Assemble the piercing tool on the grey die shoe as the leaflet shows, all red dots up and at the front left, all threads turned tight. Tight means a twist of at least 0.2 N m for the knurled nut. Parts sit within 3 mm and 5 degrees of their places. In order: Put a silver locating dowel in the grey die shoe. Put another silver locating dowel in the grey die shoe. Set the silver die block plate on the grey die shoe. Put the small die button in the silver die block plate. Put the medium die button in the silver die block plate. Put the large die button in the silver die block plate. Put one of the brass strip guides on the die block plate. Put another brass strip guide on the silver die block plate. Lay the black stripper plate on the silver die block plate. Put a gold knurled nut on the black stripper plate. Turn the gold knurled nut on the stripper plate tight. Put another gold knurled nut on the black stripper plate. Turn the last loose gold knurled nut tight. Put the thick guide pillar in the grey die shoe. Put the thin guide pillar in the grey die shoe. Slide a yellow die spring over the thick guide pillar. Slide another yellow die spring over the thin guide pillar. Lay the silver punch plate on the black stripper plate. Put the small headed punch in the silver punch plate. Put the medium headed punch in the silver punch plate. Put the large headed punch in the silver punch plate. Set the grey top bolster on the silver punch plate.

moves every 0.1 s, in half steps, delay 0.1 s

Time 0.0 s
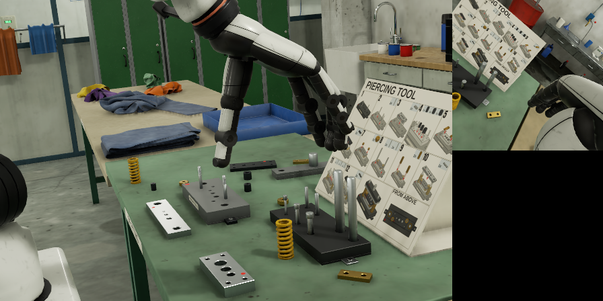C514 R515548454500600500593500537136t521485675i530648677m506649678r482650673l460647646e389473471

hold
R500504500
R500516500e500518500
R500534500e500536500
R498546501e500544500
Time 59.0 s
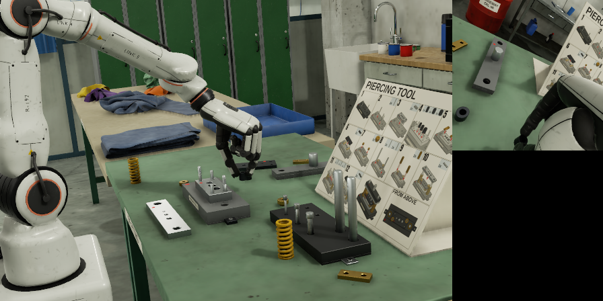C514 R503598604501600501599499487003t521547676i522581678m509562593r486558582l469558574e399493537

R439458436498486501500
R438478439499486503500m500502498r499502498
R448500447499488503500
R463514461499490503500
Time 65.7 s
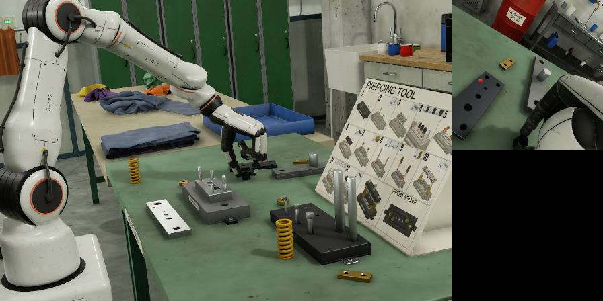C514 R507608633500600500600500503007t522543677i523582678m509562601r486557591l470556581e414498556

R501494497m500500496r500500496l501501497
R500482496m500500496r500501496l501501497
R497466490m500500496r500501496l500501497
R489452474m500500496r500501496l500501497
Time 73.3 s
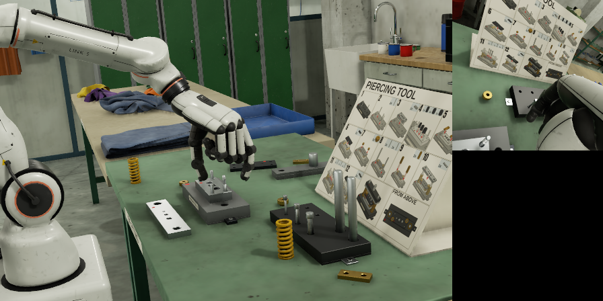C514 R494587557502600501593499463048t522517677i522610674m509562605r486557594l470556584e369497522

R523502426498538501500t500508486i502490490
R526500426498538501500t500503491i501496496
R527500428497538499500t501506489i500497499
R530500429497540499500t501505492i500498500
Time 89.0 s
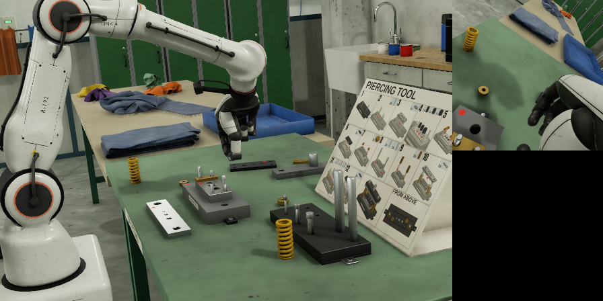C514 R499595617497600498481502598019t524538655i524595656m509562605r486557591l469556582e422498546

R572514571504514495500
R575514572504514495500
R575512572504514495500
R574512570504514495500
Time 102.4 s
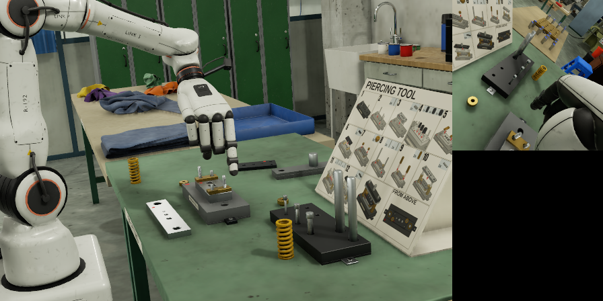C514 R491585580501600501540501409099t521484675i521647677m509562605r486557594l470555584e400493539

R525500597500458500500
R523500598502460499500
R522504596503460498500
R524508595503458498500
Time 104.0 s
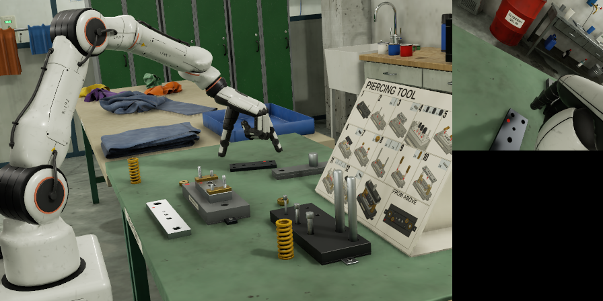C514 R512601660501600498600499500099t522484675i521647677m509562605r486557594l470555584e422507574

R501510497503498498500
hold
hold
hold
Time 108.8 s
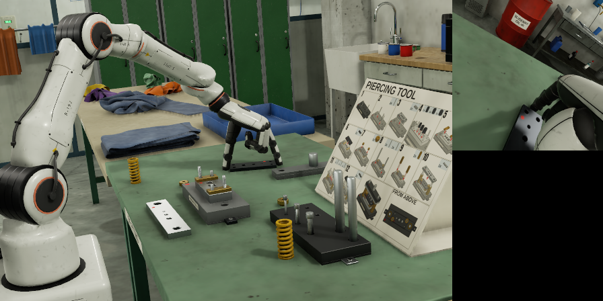C514 R512611662501600501600499502093t521488676i520642678m509562590r486559580l469559573e424509576

Ri501507498m500499510l501498504
Rt501495499i501504499m500500509r500499507l501498506
Rt501500500i501499500m500501508r500499509l501499507
Rl501499506
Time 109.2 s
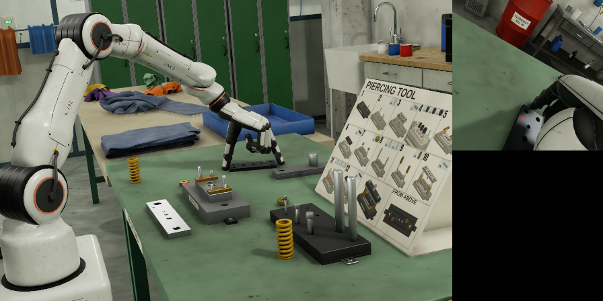C514 R512611661500600501600500502097t521486676i521648676m509561603r486557589l469556580e424509576

Ri500494502
Ri500489502
hold
Rt500501500
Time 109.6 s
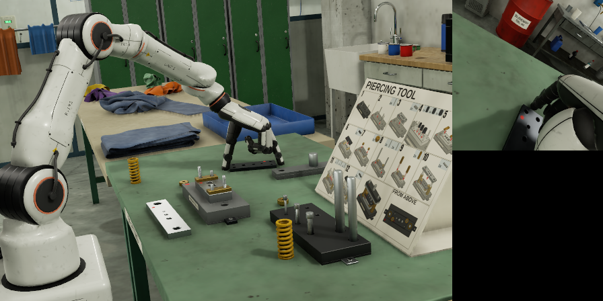C514 R513611661500600501600500502097t521486676i521645677m509562606r486557594l470556585e424509576

Ri500490501
Ri500490501
hold
Ri501489502
Rt501512503i501488503m500500499r500500499
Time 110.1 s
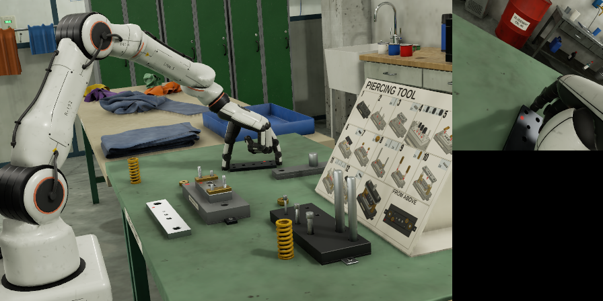C514 R513611661501600501600499502095t521485675i521640676m509562606r486557594l470556585e424509576

Rt501526505i502474503m500500496r500500496l500500497
Rt501540505i502461502m500499495l501500496
Rt501543504i502458500m500500495r500500496l501501496
Rm500500495r500500496l501501496
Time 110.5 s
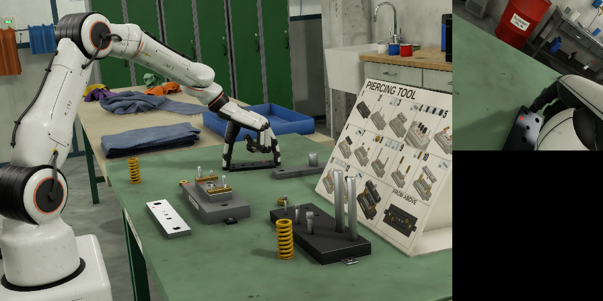C514 R512611661501600501600499502090t521488676i521637677m509562601r486557590l470556581e423509576

Rt502541504m500500496r500500496
Ri503459501m500500496r500501496l501501497
Rm500500496r500501496l500501497
R497518495500502500500m500500496r499501496l500501497
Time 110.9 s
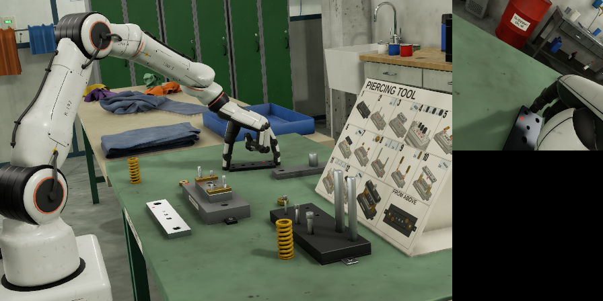C514 R512611662501600501600499502090t521488676i521637677m509562596r486558586l470557577e423509576

Rm500500496r499501496l500501497
Rm500501496l500501497
R498516497
R498514497m500502498r500502498l500501498
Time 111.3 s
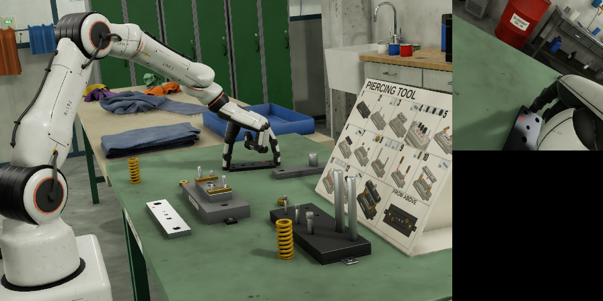C514 R512611661501600502600499501090t520488676i521637678m509563591r486558581l469559573e423509575

R498510497
R498506497
R498500497
R498490497
R500478496500498500500
R496456489500492500500
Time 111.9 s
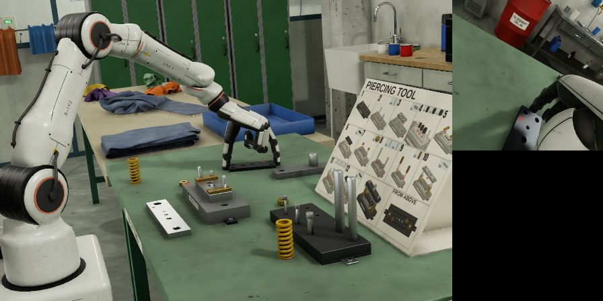C514 R512610661501600501600499501091t521488676i521637678m509564589r486560580l469560572e423509575

R491440477500486500500
R486442464500476500500
R483456452500468500500
R482464446500464500500
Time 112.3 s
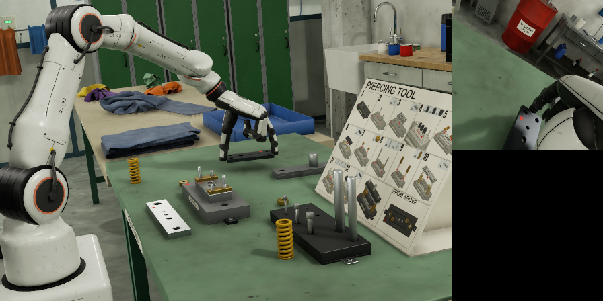C514 R510601657501600500599499512091t521488676i521637678m509564589r486560580l469560572e419503568

R480466447500464500500
R481466448500466500500
R483468447501466502500
R483470447499464503500
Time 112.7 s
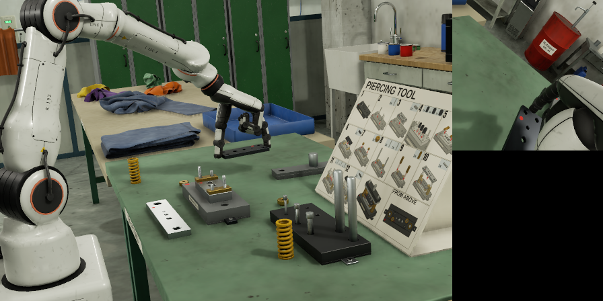C514 R506594646502600500592498539091t521488676i521637678m509564589r486560580l469560572e412497553

R482470446499464503500
R480472447499466503500
R480474447499466503500
R482476446499464503500
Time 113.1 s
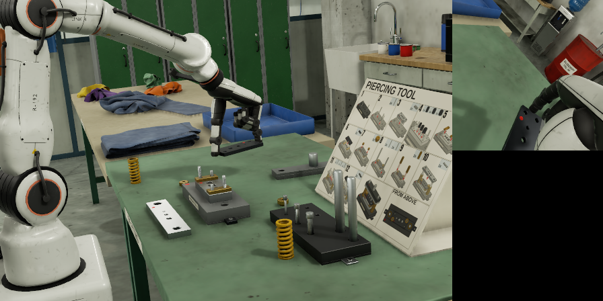C514 R502589634501600500578499563091t521488676i521637678m509564589r486560580l469560572e405494543

R482478446499464503500
R480480447500464504500
R481482448500466504500t500542504r499501499
R481484448500466504500
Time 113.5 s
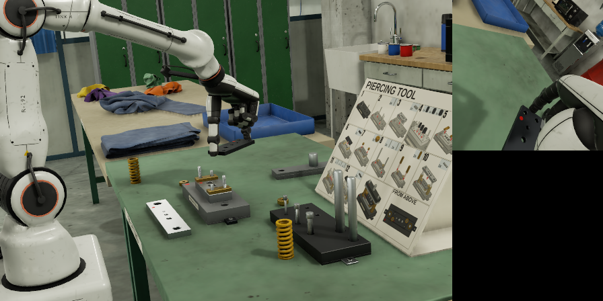C514 R498585623501600500557499582091t521488676i521637678m509564589r486560580l469560572e400493537

R481488448500464504500
R481490448499464503500
R481492448498464504500
R481492448499464505500
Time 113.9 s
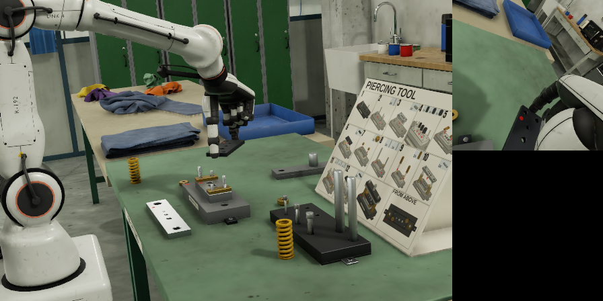C514 R494583612501600501533499594091t521489676i522637678m509564589r485561579l469560572e397493535

R481494448499464505500
R479496450499464505500
R479496450499464505500
R481496448498464504500
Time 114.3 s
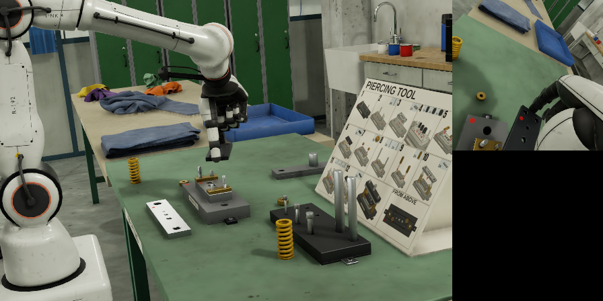C514 R490582601501600501506499600091t521489676i522637678m509564589r485561579l469560572e397493535

R481498448498464504500
R481502453499466505500
R484508458497472507500
R491516473496482505500
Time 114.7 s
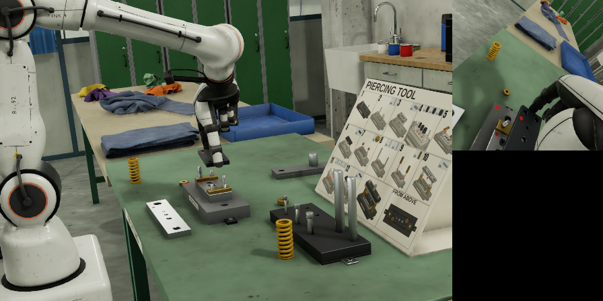C514 R486583590501600502479499598091t520489676i522637678m509564589r485561579l469560572e400493535

R496520489
R496514498498498504500
hold
hold
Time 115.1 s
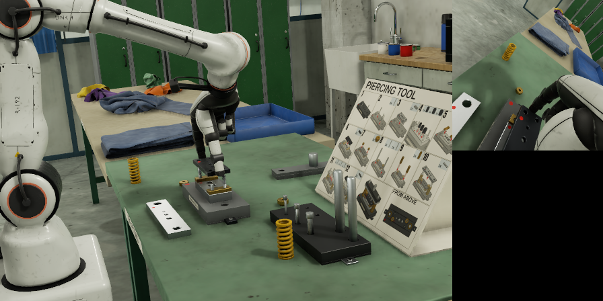C514 R484587586499600500471499596091t520489676i522637678m509564589r485561579l469560572e403493535

hold
hold
R497500499501500497500
R497502499
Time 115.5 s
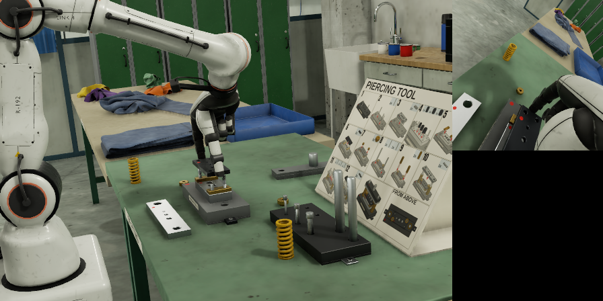C514 R484587586499600500471500596091t520489676i522637678m509564589r485561579l469560572e403493535

R497500499502500499500
R497502499
R499506498
R499506498
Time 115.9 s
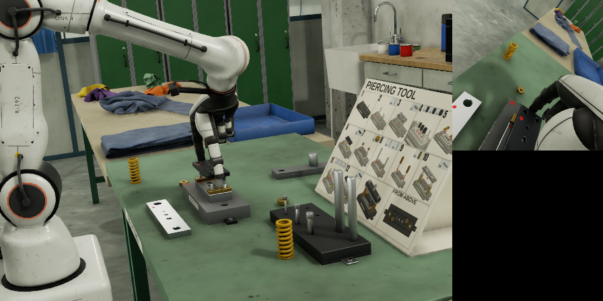C514 R484589587500600501471499596091t520489676i521637678m509564589r485561579l469560572e403493535

R499508498
R499508498
R497506499
R497506499
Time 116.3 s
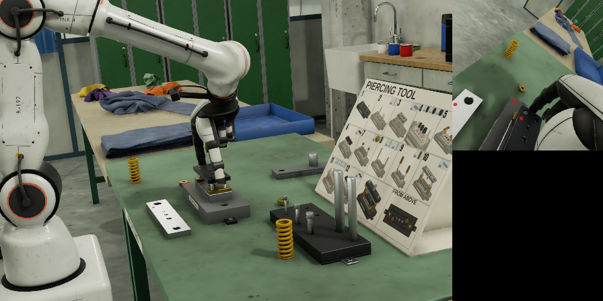C514 R484591586499600501471499596091t520489676i521637678m509564589r485561579l469560572e404493535

R499506498
R499508498
R499506498
R497506499
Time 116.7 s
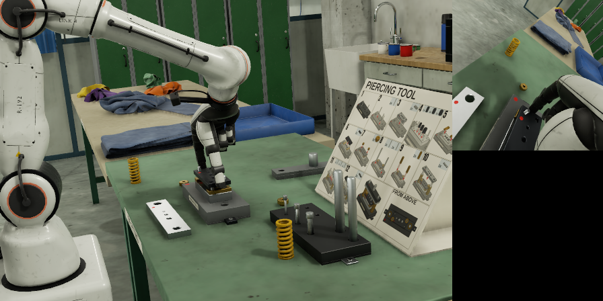C514 R484594586499600501471499596091t520489676i521637678m509564589r485561579l469560572e404493536

R499506498
R499508498
hold
Rt502542504r500501500
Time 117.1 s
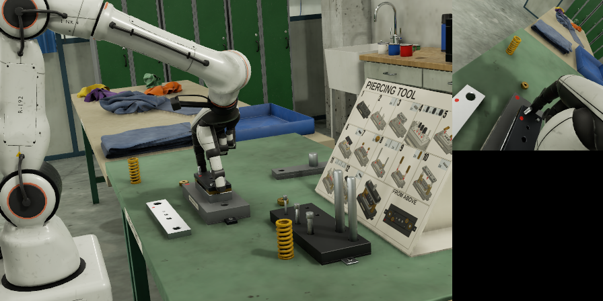C514 R484596587499600501471499596091t520488676i521637678m509564589r485561579l469560572e405494536

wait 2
R497502499t501527504i501473502
Rt500506501i500494501
R499500498t500499500i500501500r500499500
R499498498t500499500i500502500
R499496498t500499500i500502500
R499494498t500499500i500502501r500501500
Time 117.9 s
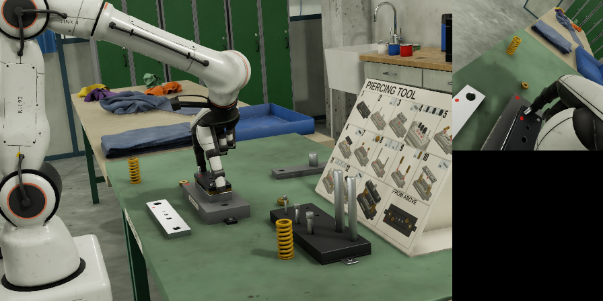C514 R484596586500600501471499596095t520486676i521640677m509564589r486560579l469560572e405494536

R499486498t501497499i501507499m500499504r500499502l500499502
R500476500t501498499i501508498m500498509r500496505l501496504
R500460500t501499500m500497511r500498508l500498506
R499446498m500499510r500499506l501499504
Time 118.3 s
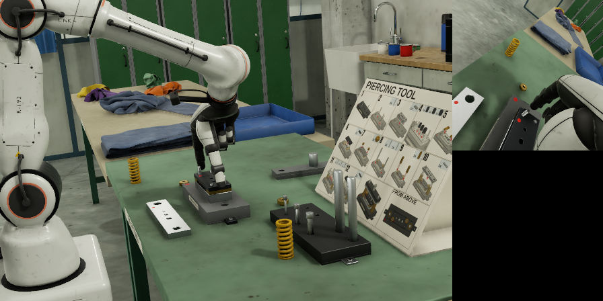C514 R484592587500600501471499596100t521484675i522648676m509562596r486557583l469557575e404493536

R499440498m500500507r500500503l501499508
R500446500r500500503l501499506
R499472498r500500503l501499505
R499498498m500500501r500500503
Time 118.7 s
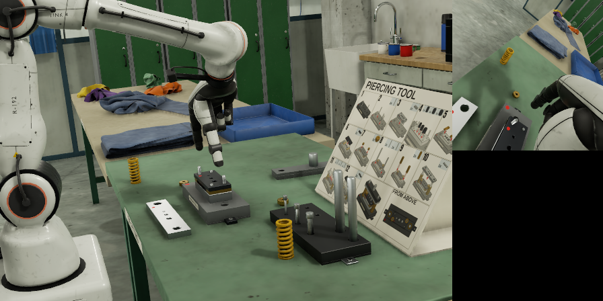C514 R484580587500600501471499596100t521484675i522649676m509562605r486557589l469556583e400493535

Rr500500503
Rr500500503
hold
hold
hold
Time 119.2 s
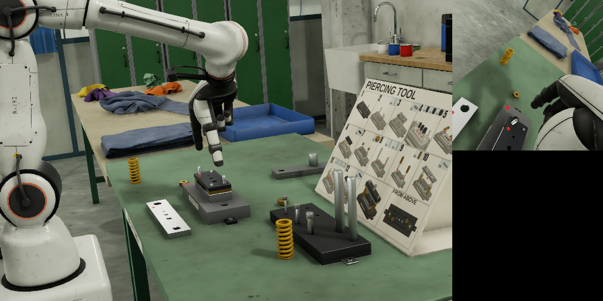C514 R484581586500600501471499596100t521484675i522649676m509562605r486557593l470555584e401493535

hold
R500500500
hold
hold
R497500499
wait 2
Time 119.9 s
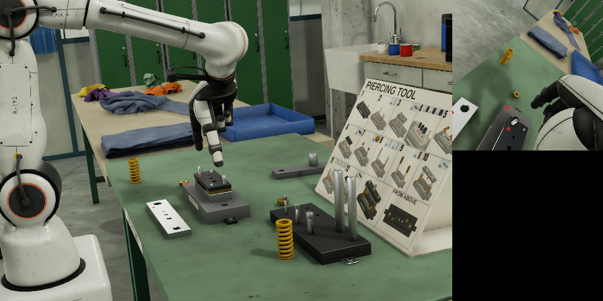C514 R484581587500600501471499596100t521484675i522649676m509562605r486557593l470555584e401493535

B500504500
B500513500
B500525500
B500536500
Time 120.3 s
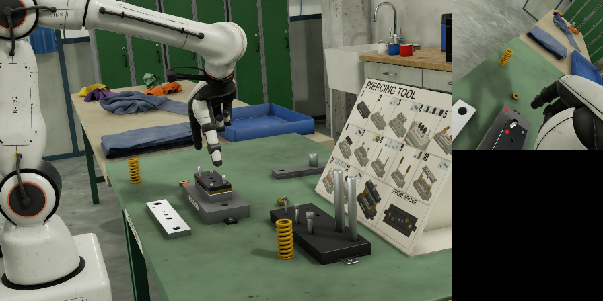C514 R483581590500600501471499596100t521484675i522649676m509562605r486557593l470555584e400493537

B501546500
B501554499
B501559499
B500563500
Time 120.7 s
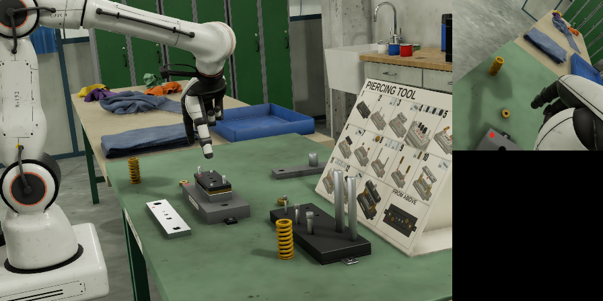C514 R477581610500600501471499596100t521484675i522649676m509562605r486557593l470555584e394493556

B500564500
B501562500
B501559500
B501554499
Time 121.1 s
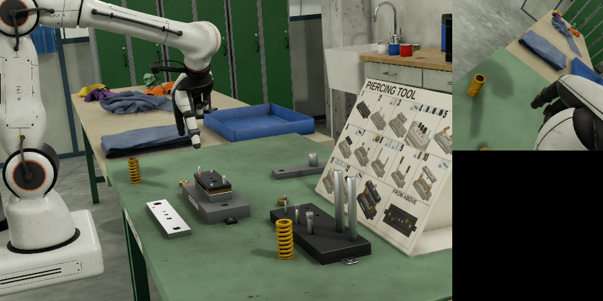C514 R469581637500600501471499596100t521484675i522649676m509562605r486557593l470555584e386493582

B501546499
B500536500
Ri500499501 B500526500
B500515500
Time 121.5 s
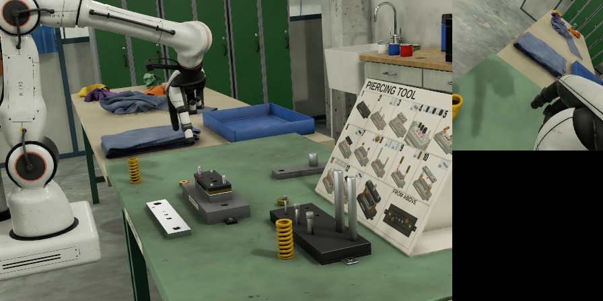C514 R463581655500600500471500596100t521484675i522649676m509562605r486557593l470555584e380493602

hold
hold
hold
hold
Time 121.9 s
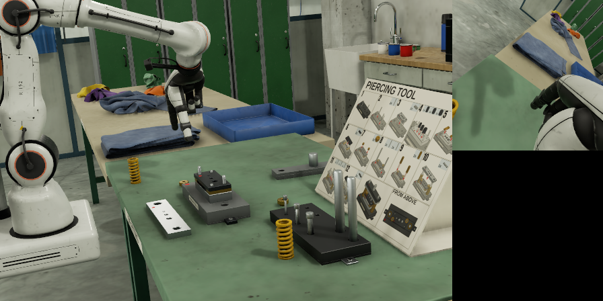C514 R463581657500600501471499596100t521484675i522648676m509562605r486557593l470555584e379493606

hold
Ri501501500m500500504
Ri505501500m499502526
Ri509500500m498529556
Ri509501500m499575564
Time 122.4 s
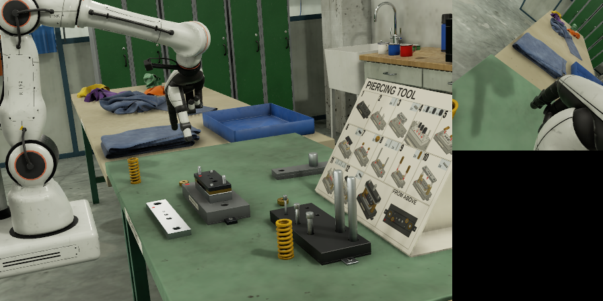C514 R463581657500600501471499596099t521484675i524648677m509561614r486557593l470555584e379493606

Ri507503499m501574541
Rm502549512
Rm502523500
Rm501512500
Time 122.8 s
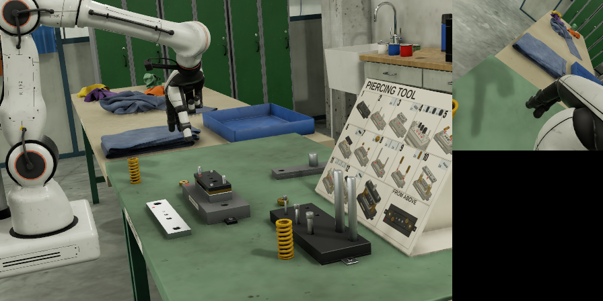C514 R463581657500600501471499596135t521484675i533643679m508637678r486557593l470555584e379493606

R501498497t500502500i500502499m500495500
R501490497t500508501i500496499m500487500
R501482495500502500500t500513501i500493499m500488500
R510482485500510500500t500515501m500489500
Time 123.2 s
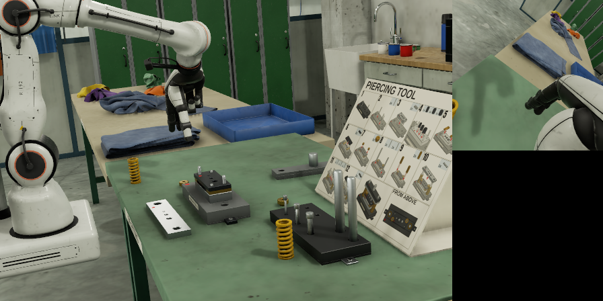C514 R463581657500600501471499596131t521487676i533641679m509639678r486557593l470555584e379493606

R520486472500516500500t500514500i500492499m500488500
R531492458500522500500t500513500i500489500m500488500
R538496447500530500500t500513500i500488500m500488500
R542498442500534500500t500513500i501488500m500488500
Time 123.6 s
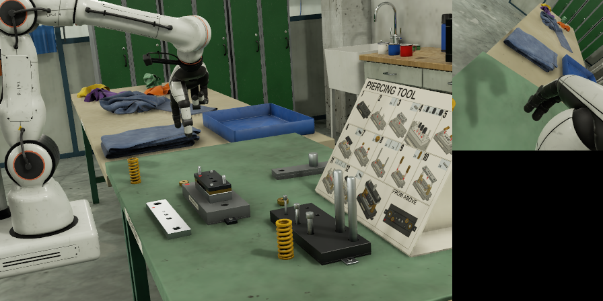C514 R467578651500600501482499598099t521506676i533629678m509624678r486557593l470555584e378493605

R544498441499534498500t500511500i500489500m500488500
R546500440497534499500t500510500i500488500m500488500
R545500438497536499500t500510500i500488500m500489500
R545502438499536498500t500509500i500488500m500495500
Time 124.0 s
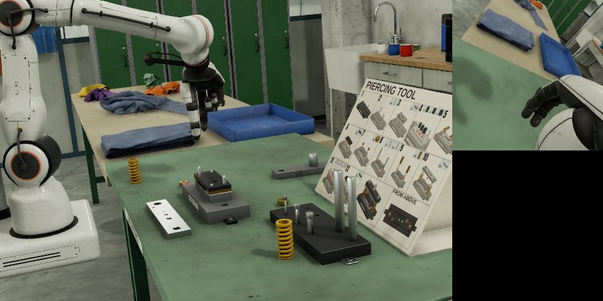C514 R477577638499600501509499600069t521521676i533614678m509609678r486557593l470555584e379493604

R545504438498536497500t500508500i500495500m500497500
R546506440498536497500t500502500i500496500
R546508440498534497500t500502500
R546510440499534498500t500503500i500496500m500497500r500500499
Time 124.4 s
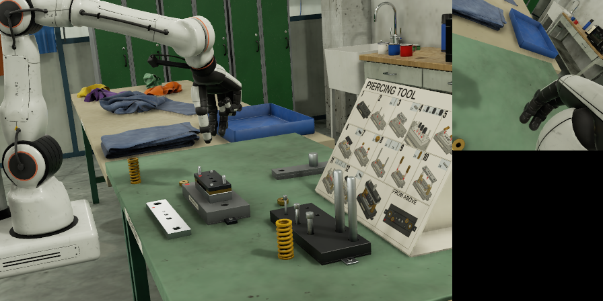C514 R487578625499600501536499593052t521530676i533603678m509602678r486557593l470555584e381493603

R546512440497536499500t500501500i500499500m500499500r500500501
R544516441496536498500
R544518441498534497500m500501500r500500501
R544520441498534497500
